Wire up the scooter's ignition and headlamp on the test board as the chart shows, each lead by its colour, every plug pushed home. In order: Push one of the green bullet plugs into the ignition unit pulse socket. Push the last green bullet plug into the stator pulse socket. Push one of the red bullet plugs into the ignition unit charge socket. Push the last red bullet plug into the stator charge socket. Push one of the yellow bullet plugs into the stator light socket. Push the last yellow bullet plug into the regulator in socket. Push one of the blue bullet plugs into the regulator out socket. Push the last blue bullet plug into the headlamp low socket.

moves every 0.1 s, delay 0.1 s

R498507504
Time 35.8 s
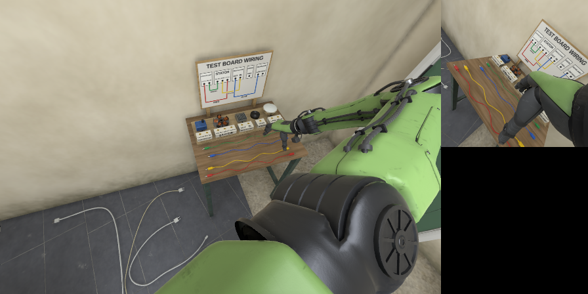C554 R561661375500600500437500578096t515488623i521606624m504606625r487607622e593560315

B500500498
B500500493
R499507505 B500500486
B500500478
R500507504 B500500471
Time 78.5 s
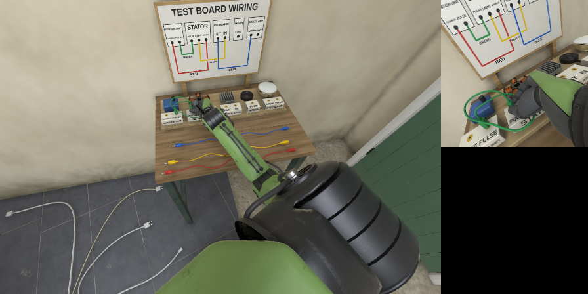C554 R467636399426558536545503589000t516539624i516559626m507545563r490544555e535626302

Rt503526488i505473487r500499501
R498505499t501513494i502485493m500499503r500498504
Rt500494500i500502499m500499507r500497507
Rt499485501i499511500r500499505
R498504499500500500500t499484501i499512501m500500505r500499506
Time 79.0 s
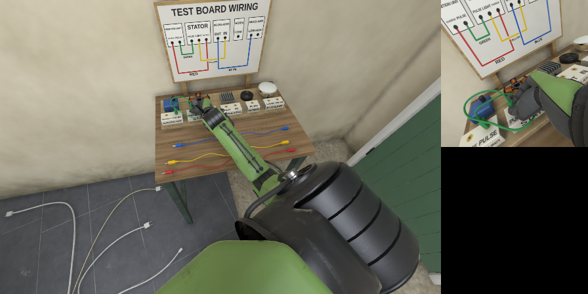C554 R468636399427558535545503589004t516534624i516562625m507544569r490541561e536626301

Ri499511501r500499505
R498502499t500496500i500504500m500500502r500499504
Rm500500502
Ri500499500m500500502
Rm500500502
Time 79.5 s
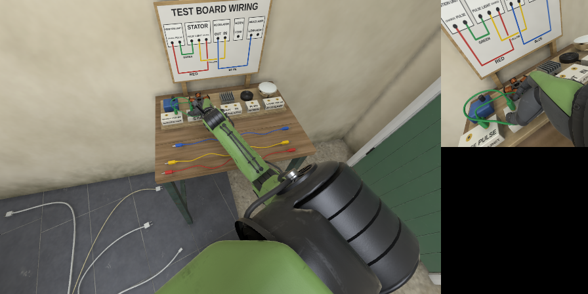C554 R468636399426558535545503589019t515523625i515571625m507544573r490540566e536626301

R498501499m499500502
hold
R499498498
R503492495501501499500
R508484488501501498500
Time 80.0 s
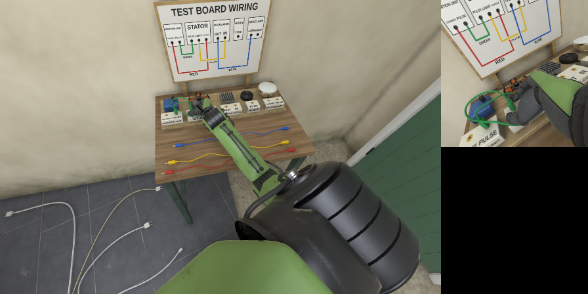C554 R468634398427558536545502589019t515523625i515571626m506543574r490540566e537626301

R511475477502500497500
R509471464503498495500
R503472450503494491500
R496477441503490488500
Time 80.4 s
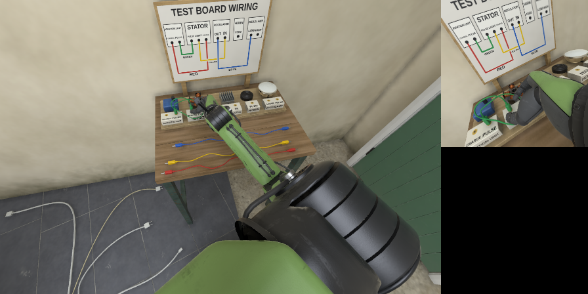C554 R473623385430562535542496590019t515523625i515571626m506543574r490540566e545626298

R489485436502487487500
R483494435500485487500
R479502435499484488500
R476508436497482488500
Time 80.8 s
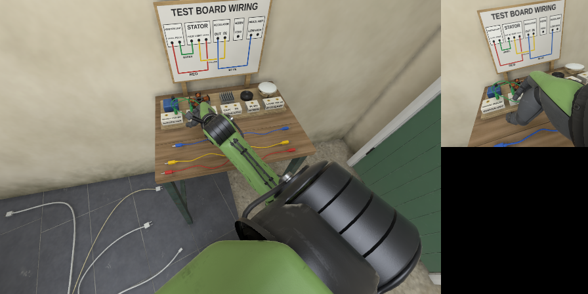C554 R468619356437575521519489597019t515523625i515571626m506543574r490540566e543631287

R475514438496481489500
R475520443495481489500
R477526451494482490500
R480530460495484491500
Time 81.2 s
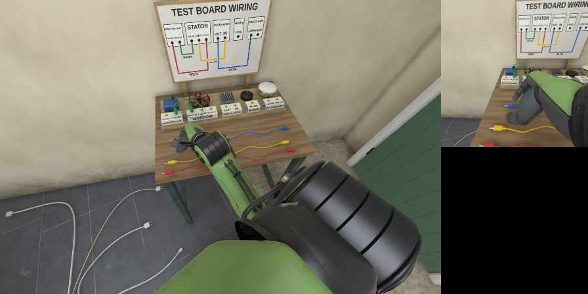C554 R461625336445584503496494600019t515523625i515571626m506543574r490540566e528636268

R485531472496488493500
R490529483496492495500
R494524492497496497500
R497517497498498498500
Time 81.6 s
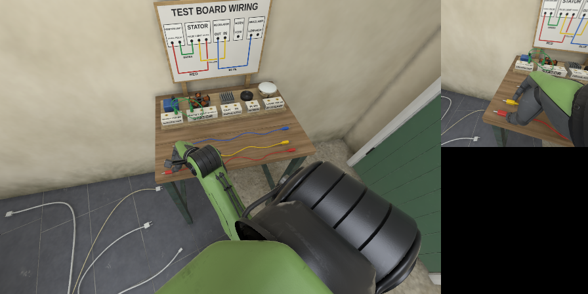C554 R457637328452588492483499599019t515523625i515571626m506543574r490540566e524637258

R499509499
hold
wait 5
R501501501
hold
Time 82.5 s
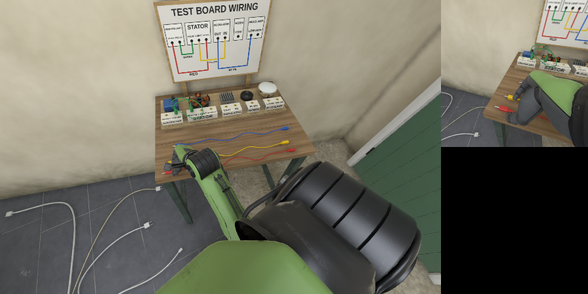C554 R457638327453588491483500598019t515523625i515571626m506543574r490540566e524637257

hold
hold
R495511501500500501500t500506500i500494500
R490520502500500502500
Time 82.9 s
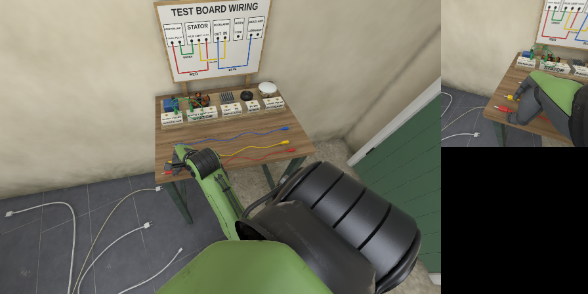C554 R456639328453588492483500599018t515524625i515570626m506543574r490540566e524637257

R489523502i500494500
R490519502500499502500t500505500i500494500
R493514501t500504500i500494500
R495511501t500504500i500494500
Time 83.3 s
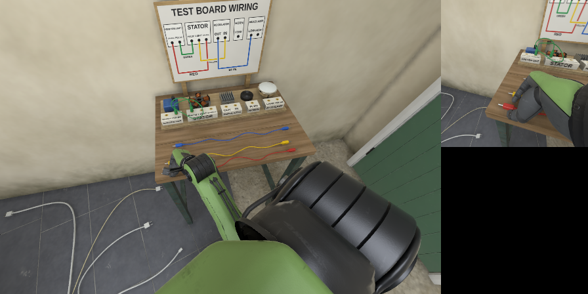C554 R452647328451587491482500598007t515531625i515562626m506543574r490540566e523636254

Rt500505500i501493500
Rt500505500i501494500
R500503501t500505500i501493500
Rt500505498i501494498
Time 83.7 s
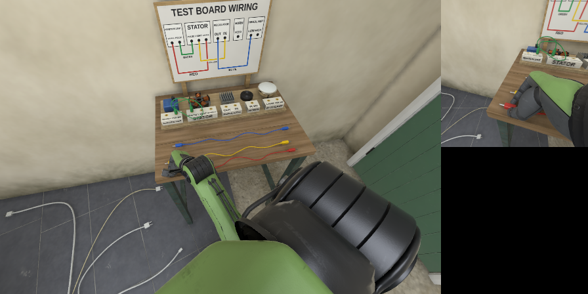C554 R451648328450586491482500598002t515533625i516557627m506544574r490540566e522636254

Rt501512496i502487495m501500498r500500498
Rt501519492i503482491m501500497r500500497
Rt502520493i503482492
Rt502521492i504481492m500500497r500500497
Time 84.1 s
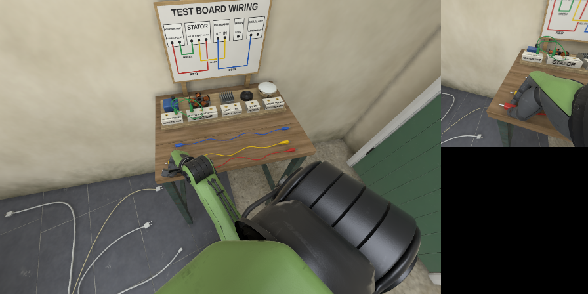C554 R451648328450586491482500598000t516534624i516555625m507544571r490540563e522636254

Rt501520493m500500497r500500497
Rm500500497
Rm500500497r500500497
hold
Rm500500497r500501497
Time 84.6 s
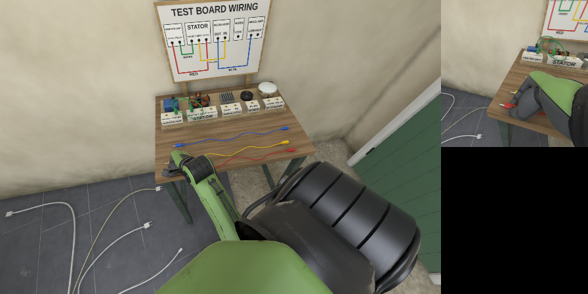C554 R451648328450586491482500598000t516534624i516556626m507544567r490540559e522636254

hold
R501500501m500500497r500501498
R500490503502499500500
R499477506504497500500t502518494i503482493m500501498r500501499
R497469512509493497500t502512497i502488496m500501498
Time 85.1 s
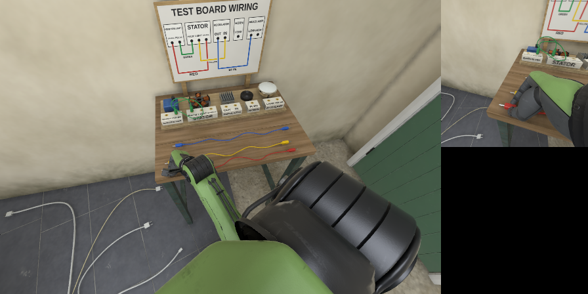C554 R451645329451587492481498598000t515535624i516556626m507544564r490541557e521636255

R496467517514488493500t502510497i502490496r500501499
R494471521517485490500r499501499
R493477522518485488500
R493482523518485488500i501490497
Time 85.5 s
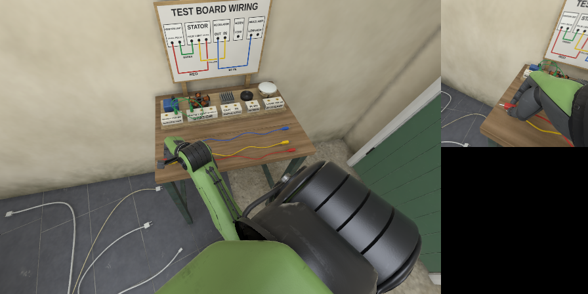C554 R449632336461592502464482592001t515534624i516556626m507545562r490543556e515636266

R493484524519485487500t501512497i502489497
R492486525519485487500
R492488526519486487500t501511497i502488496
R492490526519487487500t501513496i501486495
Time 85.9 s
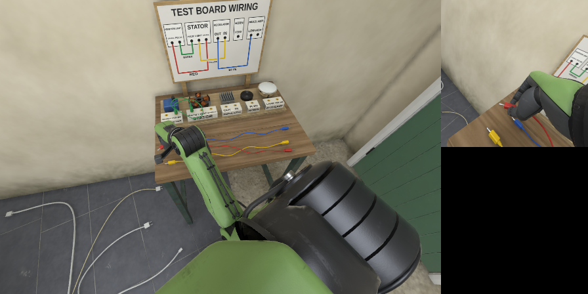C554 R447625348477595523439468572001t516535625i517557626m507545562r489543556e511633275

R493492527519487486500t502515495i502483494
R493494527519487485500t502517494i503482493
R492495527519488485500t502519493i504480492
R492497527519488485500t502521492i503479490
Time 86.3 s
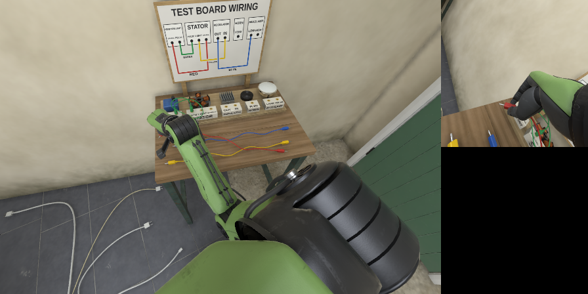C554 R444622359489590542422465553001t516535625i517556626m507545562r489543556e507631283

R492498527519488485500i501478490
R493500528519489485500t505520493
R493502529519489484500
R493505529518489484500t509520493
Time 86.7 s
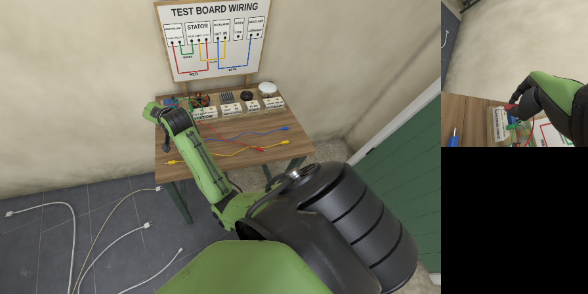C554 R441620373499575566407475528000t512535624i519555626m507545562r489543556e505629289

R492507528518490483500
R492509527517490484500
R493511526515492485500
R494515525511494489500
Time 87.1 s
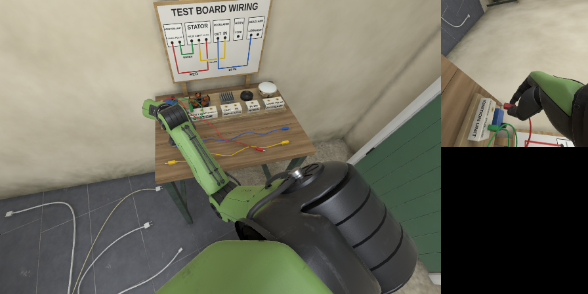C554 R439623385504557582401492510001t517534625i518555626m507545562r489543556e504626293

R495518522507497492500i501480491
R496517516504498495500
R497515509
R498509503t504516494i496484493
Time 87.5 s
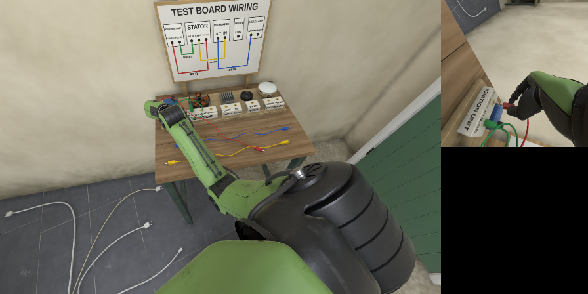C554 R437629392506550586400500507000t516535625i525554626m507545562r489543556e503624297

Rt504510497i493490496
hold
Ri497490496
Ri500490497
